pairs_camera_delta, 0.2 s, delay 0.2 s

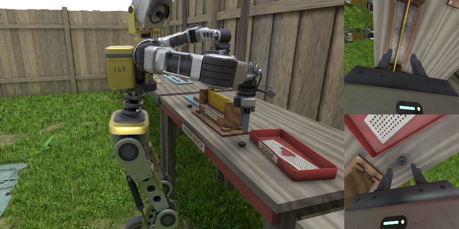R 272 44 957, 1 95 30, -14 30 -94, 50. L 232 -157 1208, 1 95 30, 96 -9 27, 50. Base. Camera 404, 0 -95 -30

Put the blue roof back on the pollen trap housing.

R: position x=-1 y=+0 z=+0 rotation rx=+0.0 ry=+0.1 rz=+0.0 | L: position x=-20 y=-30 z=+111 rotation rx=+0.1 ry=-0.1 rz=+0.2 | base forward=+0 left=+0 turn_left=+0.0
